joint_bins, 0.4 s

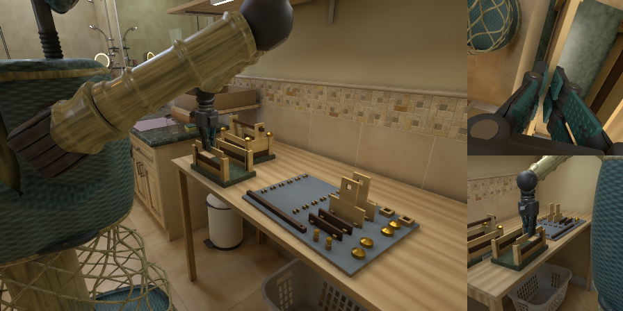R joints 118 12 71 121 -71 -66 -10, 481 146 140, 0 0 -100, 94 35 0, 7. Torso joints 574. Base. Camera 283 -859 491, 27 89 -36, 95 -30 -3

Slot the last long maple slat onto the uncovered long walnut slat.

122 126 123 129 118 133 133 0 129 128 128 128
